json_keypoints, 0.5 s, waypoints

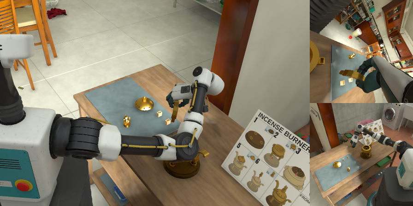R 484 -464 198, 39 12 -92, 2 99 13, 16, tips 15 30 124, 24 61 125, 7 62 125, -10 42 56, -22 42 51. Base. Camera -588 -384 1088, 77 1 -64, 5 -100 5
{"arm": {"points": [437.2, -477.7, 307.5, 483.2, -481.8, 195.3, 483.9, -445.8, 200.1], "thumb": [15.0, 30.1, 123.9], "index": [24.1, 61.2, 125.5], "middle": [7.1, 61.7, 124.7], "ring": [-10.0, 42.1, 56.2], "little": [-21.9, 42.1, 50.7]}, "base": [0.0, 0.0, 0.000]}

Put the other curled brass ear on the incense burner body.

{"arm": {"points": [330.1, -512.6, 297.2, 401.1, -472.5, 208.5, 390.5, -453.7, 211.2], "thumb": [19.1, 54.1, 114.9], "index": [21.8, 48.2, 120.5], "middle": [6.1, 50.8, 119.9], "ring": [-10.0, 43.1, 55.2], "little": [-21.6, 42.1, 50.6]}}
